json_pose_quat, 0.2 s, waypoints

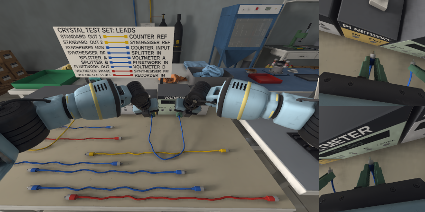R 680 -109 49, 42 21 -88, 0 -97 -23, 13. L 678 40 50, 42 -21 -88, -2 -97 23, 13. Base. Head 0 37. Camera 226 0 446, 80 0 -60, 0 -100 0
{"right": {"position": [0.680, -0.109, 0.049], "rotation": [0.111, -0.970, 0.025, -0.215], "gripper": 0.013}, "left": {"position": [0.678, 0.040, 0.050], "rotation": [0.114, 0.970, 0.016, 0.215], "gripper": 0.013}, "base": [0.000, 0.000, 0.000], "head": [-0.002, 0.640]}

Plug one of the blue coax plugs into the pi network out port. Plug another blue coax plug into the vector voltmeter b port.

{"right": {"position": [0.687, -0.110, 0.049], "rotation": [0.111, -0.970, 0.029, -0.215], "gripper": 0.000}, "left": {"position": [0.687, 0.043, 0.050], "rotation": [0.109, 0.970, 0.017, 0.215], "gripper": 0.000}, "head": [0.000, 0.642]}
